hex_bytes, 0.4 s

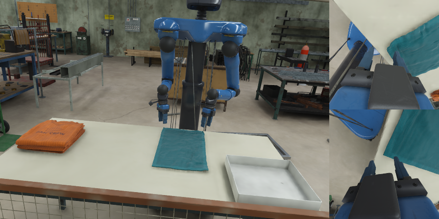R 30 675 1598, 6 99 -12, 46 -13 -88, 55. L 333 674 1570, -10 99 -10, -73 -14 -67, 58. Base. Camera 736, 2 35 94, 100 -6 0

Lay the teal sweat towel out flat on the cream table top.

8008008008008008006A57F893385B8C28017FECB5800800800
